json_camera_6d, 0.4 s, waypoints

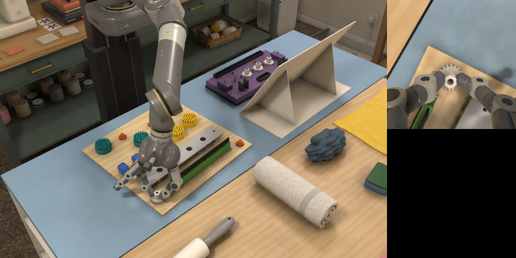R -104 177 1214, -11 88 46, -94 -24 25, 12, tips 0 -20 176, 30 108 170, 0 15 178, -30 107 171. Base. Camera 1808, -4 -77 -64
{"arm": {"position": [-0.104, 0.177, 1.214], "rotation": [-0.332, 0.403, -0.853, -0.937, -0.244, 0.250], "gripper": 0.012, "thumb": [0.000, -0.020, 0.176], "index": [0.030, 0.108, 0.170], "middle": [0.000, 0.015, 0.178], "ring": [-0.030, 0.107, 0.171]}, "base": [0.000, 0.000, 0.000]}

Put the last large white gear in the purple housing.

{"arm": {"position": [-0.105, 0.133, 1.186], "rotation": [-0.332, 0.402, -0.853, -0.937, -0.244, 0.250], "gripper": 0.000, "thumb": [0.000, -0.012, 0.173], "index": [0.030, 0.107, 0.171], "middle": [0.000, 0.004, 0.173], "ring": [-0.030, 0.099, 0.175]}, "base": [0.000, 0.000, 0.000]}
